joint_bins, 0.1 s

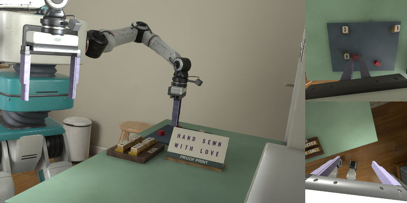R joints 110 37 -91 105 -71 96 -111, 417 -141 227, 0 0 -100, 0 -100 0, 128. L joints 51 112 -73 111 -84 67 32, 254 558 48, 0 0 -100, 54 -84 0, 21. Torso joints 302. Base. Camera 1331 -632 418, -71 68 -17, 68 73 11

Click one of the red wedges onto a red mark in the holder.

128 128 128 128 128 128 128 255 129 130 135 132 130 135 124 0 128 128 128 128
